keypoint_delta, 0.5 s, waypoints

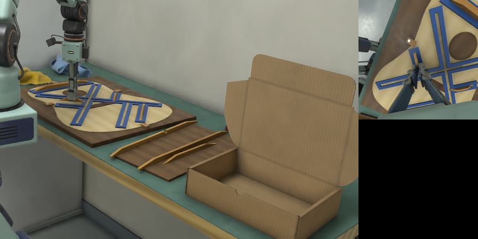R -311 570 1724, 0 100 -1, 1 1 100, 6. Base. Camera 633, 3 34 94, 100 -8 0

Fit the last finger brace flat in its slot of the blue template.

R500514500499501505499501493
